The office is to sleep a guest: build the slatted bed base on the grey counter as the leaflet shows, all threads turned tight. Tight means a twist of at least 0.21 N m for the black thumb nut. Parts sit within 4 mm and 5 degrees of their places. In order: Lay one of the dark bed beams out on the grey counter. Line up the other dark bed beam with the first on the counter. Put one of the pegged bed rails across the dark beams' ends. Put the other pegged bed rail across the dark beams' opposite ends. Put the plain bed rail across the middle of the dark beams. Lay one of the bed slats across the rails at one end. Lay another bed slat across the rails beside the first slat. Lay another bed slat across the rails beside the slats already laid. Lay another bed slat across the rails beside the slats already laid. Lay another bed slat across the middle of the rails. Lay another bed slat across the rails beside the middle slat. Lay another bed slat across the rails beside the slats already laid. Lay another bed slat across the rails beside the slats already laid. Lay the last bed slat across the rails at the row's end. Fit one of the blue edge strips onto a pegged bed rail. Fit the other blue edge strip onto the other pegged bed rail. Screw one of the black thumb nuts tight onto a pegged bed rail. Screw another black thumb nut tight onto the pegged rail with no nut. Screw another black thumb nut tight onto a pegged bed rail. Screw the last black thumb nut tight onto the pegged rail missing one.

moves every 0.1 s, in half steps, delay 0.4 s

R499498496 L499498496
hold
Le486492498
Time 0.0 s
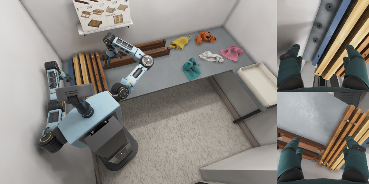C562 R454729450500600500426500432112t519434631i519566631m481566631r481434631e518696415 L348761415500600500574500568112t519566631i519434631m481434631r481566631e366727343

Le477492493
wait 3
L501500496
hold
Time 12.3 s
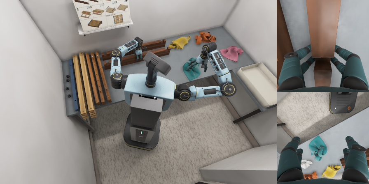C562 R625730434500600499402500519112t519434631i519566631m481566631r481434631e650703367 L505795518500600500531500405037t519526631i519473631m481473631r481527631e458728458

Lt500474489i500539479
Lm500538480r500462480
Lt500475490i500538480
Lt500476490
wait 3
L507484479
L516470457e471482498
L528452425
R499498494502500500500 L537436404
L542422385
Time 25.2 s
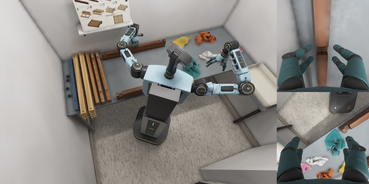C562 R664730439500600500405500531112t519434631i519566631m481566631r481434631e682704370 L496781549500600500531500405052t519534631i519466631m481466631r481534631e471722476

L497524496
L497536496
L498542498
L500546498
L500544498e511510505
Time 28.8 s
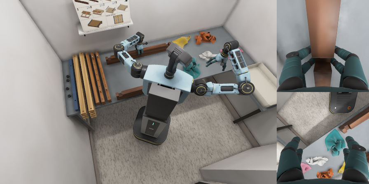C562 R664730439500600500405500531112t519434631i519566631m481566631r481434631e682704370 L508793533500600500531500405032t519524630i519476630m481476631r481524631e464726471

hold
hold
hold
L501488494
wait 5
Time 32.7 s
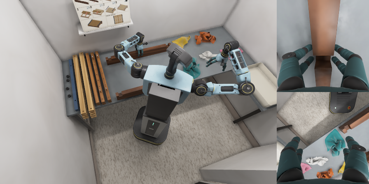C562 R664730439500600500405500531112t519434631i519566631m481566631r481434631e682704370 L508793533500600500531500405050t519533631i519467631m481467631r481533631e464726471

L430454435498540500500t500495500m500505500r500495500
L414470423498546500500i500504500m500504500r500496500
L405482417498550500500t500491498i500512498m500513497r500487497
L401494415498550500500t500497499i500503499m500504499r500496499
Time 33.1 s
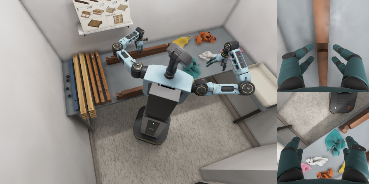C562 R664730439500600500405500531112t519434631i519566631m481566631r481434631e682704370 L507780532500600501529501404050t519533631i519467631m481467631r481533631e461720470

L399500414498550500500t500502500i500499500m500498500r500502500
L396506412498550500500i500495501
L394508412498552500500t500503501m500496501r500504501
L392508412498552500500e455488385
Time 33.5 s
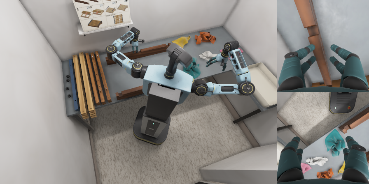C562 R664730439500600500405500531112t519434631i519566631m481566631r481434631e682704370 L497772522500600501508501400038t519527631i519473631m481473631r481527631e449718458

L391506415498552500500e465492384
L389506415498550500500
L387506417498550500500
L383506420498550502500
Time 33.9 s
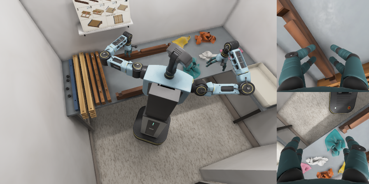C562 R664730439500600500405500531112t519434631i519566631m481566631r481434631e682704370 L478772507500600501476501403037t519527631i519474630m481474631r481526631e439716441

L384506422500550502500
L382508422500550502500e506494400
L382512424500550500500e509496412
L384520424498550500500e511500426
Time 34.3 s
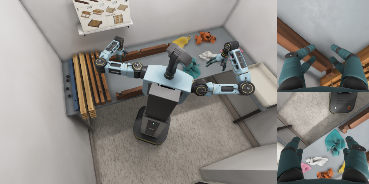C562 R664730439500600500405500531112t519434631i519566631m481566631r481434631e682704370 L461773493501600500450501413038t519527631i519473631m481473631r481527631e434715422

L386526425498550502500
L390532425498550502500
L397534428500548502500
L412532436500542502500
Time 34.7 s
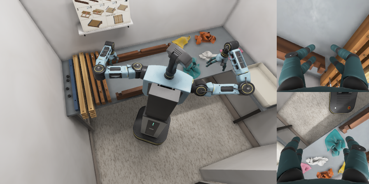C562 R664730439500600500405500531112t519434631i519566631m481566631r481434631e681704370 L442775481500600501428501431038t519527631i519473631m481473631r481527631e434713405

L432530449500534502500
L457526468
L480522485
L493516495
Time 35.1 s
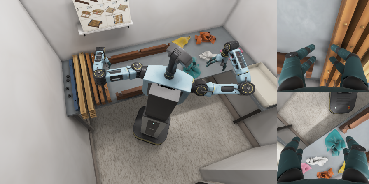C562 R664730439500600500405500531112t519434631i519566631m481566631r481434631e682703370 L424780469501600500412501453038t519527631i519473631m481473631r481527631e437713395

L498512498
hold
L500502498500502500500
hold
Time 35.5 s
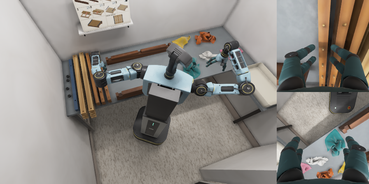C562 R664730439500600500405500531112t519434631i519566631m481566631r481434631e682703370 L415784463500600500406500467038t519527631i519473631m481473631r481527631e438713392

hold
L502500500500500500500
hold
hold
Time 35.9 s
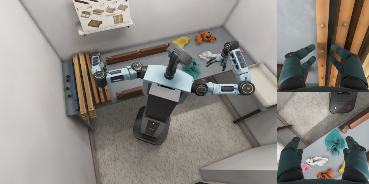C562 R664730439500600500405500531112t519434631i519566631m481566631r481434631e682703370 L415786463500600500406500467038t519527631i519473631m481473631r481527631e438713392

L504510499e500510500
L504520501
L504532501
L502538502
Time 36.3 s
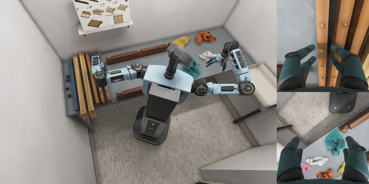C562 R664730439500600500405500531112t519434631i519566631m481566631r481434631e682703370 L415786463500600500405500468038t519527631i519473631m481473631r481527631e438713392

L502540500
L502536498
L500524498
L500512498
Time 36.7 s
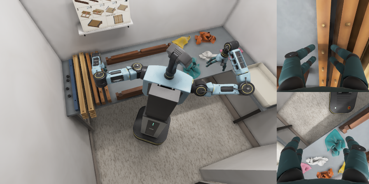C562 R664730439500600500405500531112t519434631i519566631m481566631r481434631e681704370 L415790463500600500405500468038t519527631i519473631m481473631r481527631e437715393

hold
Lt500495500i500505500m500505500r500496500
Li500509500
Lt500495500i500504500r500496500
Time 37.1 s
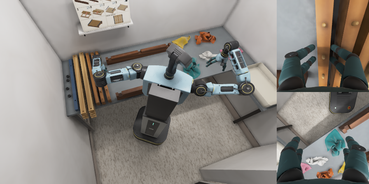C562 R664730439500600500405500531112t519434631i519566631m481566631r481434631e681704370 L415795463500600500405500468038t519527631i519473631m481473631r481527631e437715394

L500500500t500500499i500504500m500505500r500499500
Lt500501500i500499500m500505500r500501500
Lt500494498i500507498m500507498r500493498
Lt500482494i500524490m500522491r500476491
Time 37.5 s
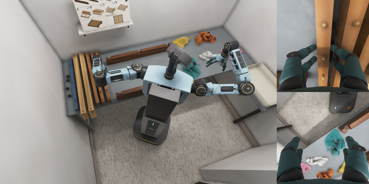C562 R664730439500600500405500531112t519434631i519566631m481566631r481434631e681704370 L415795463500600500405500468029t519523631i519478631m481477631r481523631e437716394

Lt500472488i500537480m500536480r500461480
Lt500470486i500540475m500540475r500458475
Lt500472486
Lm500539475r500461476
Lt500474487i500539476m500538476r500462477
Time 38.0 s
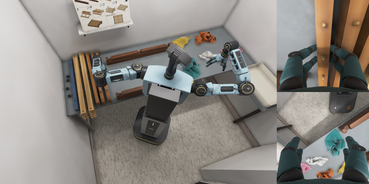C562 R664730439500600500405500531112t519434631i519566631m481566631r481434631e681704370 L415796463500600500405500468024t519521630i519481630m481481631r481521630e437716394

Lr500462478
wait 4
L502498500
hold
hold
L504472499
L506442499
L516404502e507482481
L531380506e507482481
L554370510e506480487
L577378517e503486493
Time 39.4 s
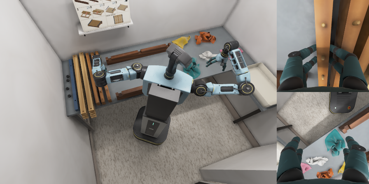C562 R664730439500600500405500531112t519434631i519566631m481566631r481434631e681704370 L416795463500600500405500468023t519520630i519481630m481481630r481520630e437715394

L602400524
L619424527
L632448531500502498500
L640466532t500475489
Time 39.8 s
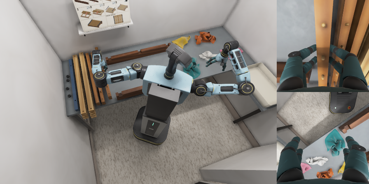C562 R664730439500600500405500531112t519434631i519566631m481566631r481434631e681704370 L419779465500600500405500468023t519520630i519481630m481481630r481520630e438712391

L645482536
L645492536e482508573
L645500538
L645504538500500498500
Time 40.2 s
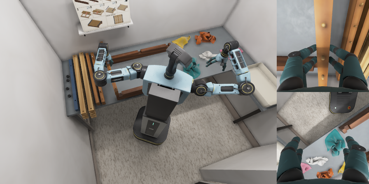C562 R664730439500600500405500531112t519434631i519566631m481566631r481434631e682704370 L437765469499600500405499468023t519520630i519481630m481481630r481520630e438711393

L645506538
L645508536i500538477m500538477r500463478
L645508536
L647506535
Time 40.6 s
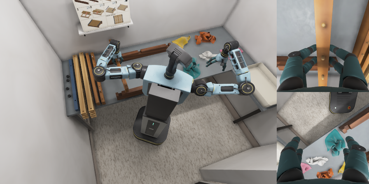C562 R664730439500600500405500531112t519434631i519566631m481566631r481434631e682704370 L457763474500600499405499468023t519520630i519481630m481481630r481520630e435711403

L646504533500500498500
L648500531
L648496531
L648490529
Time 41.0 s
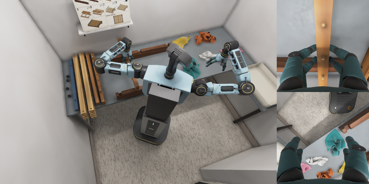C562 R664730439500600500405500531112t519434631i519566631m481566631r481434631e682704370 L482765482499600499405499468023t519520630i519481630m481481631r481520630e434712423

L648486529e600520631
L647482527e610512619
L647480525e616506606
L647478523e623504593
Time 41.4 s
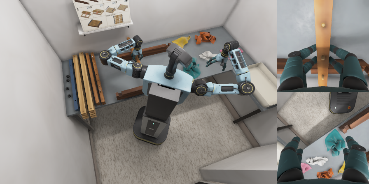C562 R664730439500600500405500531112t519434631i519566631m481566631r481434631e682704370 L505766488499600498405499468023t519520630i519481630m481481631r481520630e442717447

L647478523e633502582
L647478523e637498569
L647482523e642492556
L647484523e640488543
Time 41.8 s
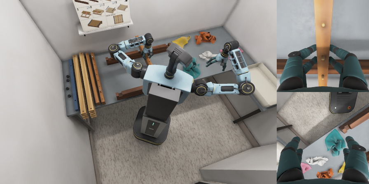C562 R664730439500600500405500531112t519434631i519566631m481566631r481434631e682704370 L529764493500600498405499468023t519520630i519481630m481481631r481520630e458720467

L647490523502502498500e644488530
L647496523e648492517
L645504522e648490505
L645512522502500498500
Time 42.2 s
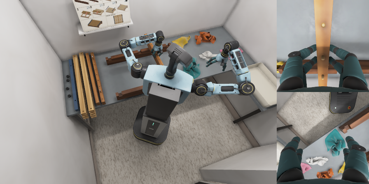C562 R664730439500600500405500531112t519434631i519566631m481566631r481434631e682704370 L552762497499600498405499468023t519520630i519481630m481481631r481520630e479720480

L641520522
L634524521
L614526518
L589524513
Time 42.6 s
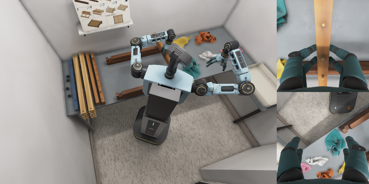C562 R664730439500600500405500531112t519434631i519566631m481566631r481434631e682704370 L573761501499600498405499469023t519520630i519481630m481481631r481520630e503718484

L553520506
L525518503
L506512501
L500508500502500498500
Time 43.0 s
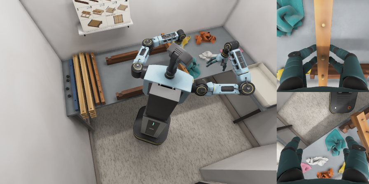C562 R665730439500600500405500531112t519434631i519566631m481566631r481434631e682704370 L598766506499600497405498469023t519520630i519481630m481481631r481520630e527718479

hold
hold
hold
hold
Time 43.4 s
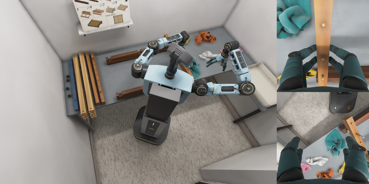C562 R664730439500600500405500531112t519434631i519566631m481566631r481434631e682704370 L605770507500600498405499469023t519520630i519481630m481481631r481520630e535719475

hold
hold
hold
L493496497
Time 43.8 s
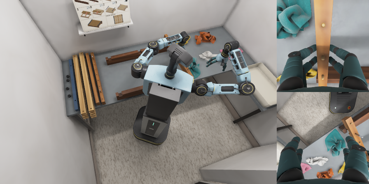C562 R664730439500600500405500531112t519434631i519566631m481566631r481434631e682704370 L605771507500600498405500469023t519520630i519481630m481481631r481520630e535719475

L491496495
hold
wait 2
Lt500476490m500538476
hold
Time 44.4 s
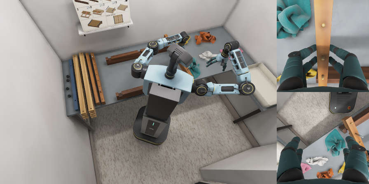C562 R664730439500600500405500531112t519434631i519566631m481566631r481434631e682704370 L605771507500600498405500469023t519520630i519481630m481481631r481520630e535720475

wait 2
L495496497
L495500497
L495506497
L497514496
L497518496
L497518496
L496516499
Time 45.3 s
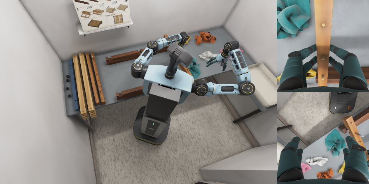C562 R664730439500600500405500531112t519434631i519566631m481566631r481434631e682704370 L604771507501600498405500469023t519520630i519481630m481481630r481520630e534720476

L496512499
L496508499
L498506498
L497506496
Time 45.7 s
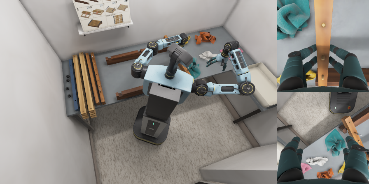C562 R664730439500600500405500531112t519434631i519566631m481566631r481434631e682704370 L605775506501600498405500469023t519520630i519481630m481481630r481520630e534721476

L495506497
L495504497
L493504497
L495504497
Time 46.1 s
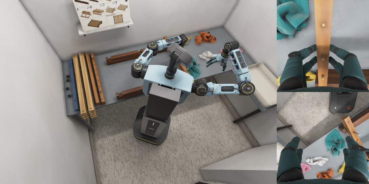C562 R664730439500600500405500531112t519434631i519566631m481566631r481434631e682704370 L604777507500600498405500469023t519520630i519481630m481481630r481520630e534723476

L495504497
L496504499
L496504499
L496504499
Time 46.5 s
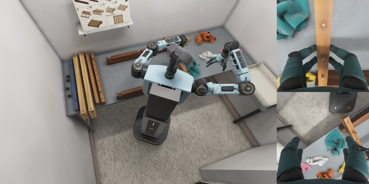C562 R664730439500600500405500531112t519434631i519566631m481566631r481434631e682704370 L604778506501600498405500469023t519520630i519481630m481481630r481520630e534724476

L496504499
L496506499
L496508499
L498508498
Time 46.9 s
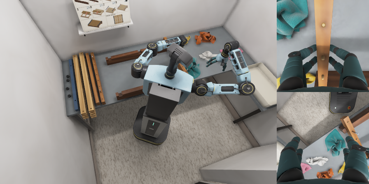C562 R664730439500600500405500531112t519434631i519566631m481566631r481434631e682704370 L604780507501600498405500469023t519520630i519481630m481481630r481520630e534724476

L498506498
hold
hold
hold
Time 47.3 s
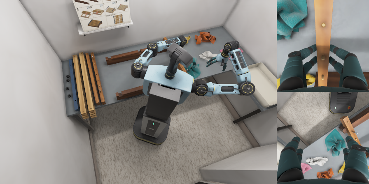C562 R664730439500600500405500531112t519434631i519566631m481566631r481434631e682704370 L604781507501600498405500469023t519520630i519481630m481481630r481520630e534725476

L495502497502500500500
L495512495t500482493i500530484m500530484r500471485
L495514495t500494498i500511496m500511496r500489496
L497508494502500500500t500501500i500499500m500499500r500501500
Lt500503500i500497500m500497500r500503500
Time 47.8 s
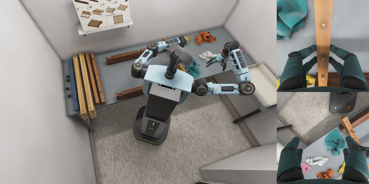C562 R664730439500600500405500531112t519434631i519566631m481566631r481434631e682704370 L604783507500600498405500469023t519520630i519481630m481481630r481520630e534726475

Lt500504500i500496500m500496500r500505500
Li500497500
Lm500498500r500502500
Lt500502500i500497500m500497500r500501500
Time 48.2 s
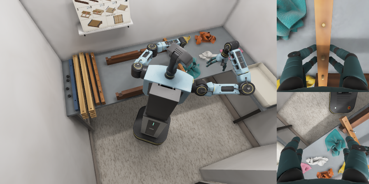C562 R664730439500600500405500531112t519434631i519566631m481566631r481434631e682704370 L604785506500600499405500469026t519521630i519479630m481479631r481521630e533727475

L496498499m500497500r500501500
Lt500502501r500502501
hold
hold
L498474500e500480500
